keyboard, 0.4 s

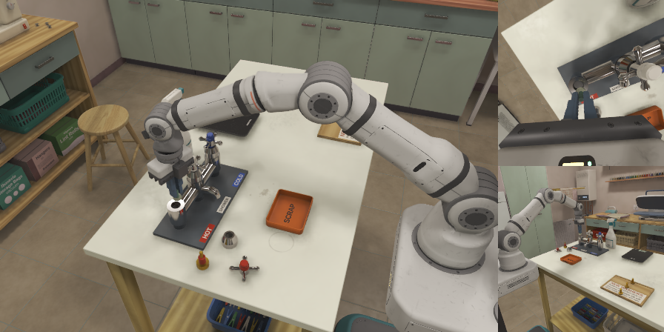R -205 750 756, -1 100 1, 65 0 76, 9. Base. Camera 900, -1 66 75, 100 1 0

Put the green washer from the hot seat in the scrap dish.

> d75 r4 w19 e9 x2
